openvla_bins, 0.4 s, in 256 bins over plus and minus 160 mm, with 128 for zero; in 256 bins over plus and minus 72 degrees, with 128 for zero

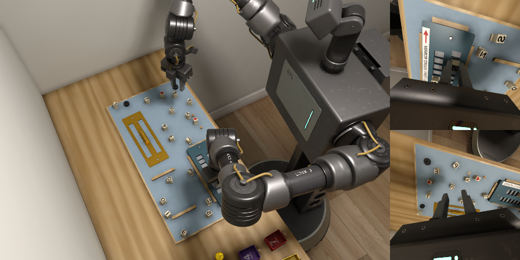R -66 -171 1386, 1 55 84, 82 47 -32, 31. L 81 187 1288, 2 54 84, -88 41 -25, 16. Base. Camera 2061, -1 -54 -84

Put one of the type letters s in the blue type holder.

128 128 128 128 128 128 71 128 133 135 128 128 128 0 128 128 128
